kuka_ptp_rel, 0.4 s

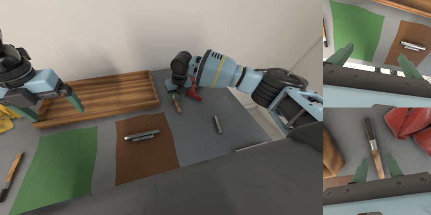R joints 95 34 -80 83 77 -88 49, 556 -197 29, 0 1 -100, 0 -100 -1, 44. L joints 137 48 -104 115 -72 88 -116, 431 217 220, 0 0 -100, 0 -100 0, 110. Torso joints 451. Base. Head -14 52. Camera 160 -19 499, 60 -15 -78, -25 -97 0

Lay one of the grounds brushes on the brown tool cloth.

R: PTP_REL {A1 -0.41, A2 -0.10, A3 -0.12, A4 -0.24, A5 -0.31, A6 0.43, A7 -0.10}
